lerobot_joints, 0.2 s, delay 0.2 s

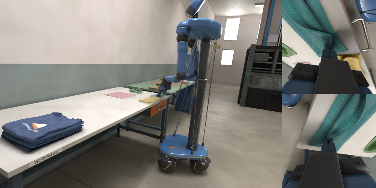R joints -17 -23 103 -7 -59 -113, 350 -156 832, 37 0 -93, 68 68 27, 3. L joints -43 -14 97 -16 -67 -86, 350 39 833, 37 0 -93, -67 69 -27, 5. Torso joints 815. Base. Camera -421 1990 1266, 45 -87 -20, -88 -47 7
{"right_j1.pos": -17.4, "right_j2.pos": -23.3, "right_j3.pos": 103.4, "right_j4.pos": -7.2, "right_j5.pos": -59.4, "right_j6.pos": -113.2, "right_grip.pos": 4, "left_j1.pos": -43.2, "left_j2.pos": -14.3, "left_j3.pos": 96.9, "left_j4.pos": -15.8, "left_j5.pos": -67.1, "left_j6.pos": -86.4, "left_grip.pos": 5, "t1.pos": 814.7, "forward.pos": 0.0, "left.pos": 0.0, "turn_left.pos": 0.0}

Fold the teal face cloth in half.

{"right_j1.pos": -17.8, "right_j2.pos": -23.3, "right_j3.pos": 102.3, "right_j4.pos": -7.9, "right_j5.pos": -58.3, "right_j6.pos": -113.7, "right_grip.pos": 2, "left_j1.pos": -43.5, "left_j2.pos": -14.1, "left_j3.pos": 95.6, "left_j4.pos": -16.3, "left_j5.pos": -66.2, "left_j6.pos": -87.1, "left_grip.pos": 3, "t1.pos": 814.6, "forward.pos": 0.0, "left.pos": -0.2, "turn_left.pos": 0.0}
